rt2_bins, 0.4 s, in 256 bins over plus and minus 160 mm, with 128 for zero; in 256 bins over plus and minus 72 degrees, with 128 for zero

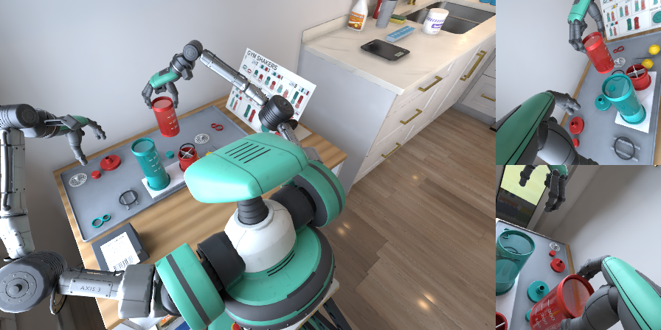R 663 -16 262, 9 16 -98, 47 86 18, 66, tips 15 6 125, 24 87 125, 6 88 125, -10 42 56, -22 42 51. L 573 243 278, 0 -1 -100, -74 67 -1, 86, tips 16 4 124, 23 -97 125, 6 -97 125, -10 -40 66, -21 -39 59. Base. Camera -116 193 786, 53 -39 -75, -61 -79 -2

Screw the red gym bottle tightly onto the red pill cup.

0 94 127 135 128 128 174 118 128 128 128 128 128 128 128 128 128 128 128 128 128 128 128 128 135 130 128 128 131 27 128 128 128 128 128 128 128 128 128 128 128 128 128 128 128 128 128 128
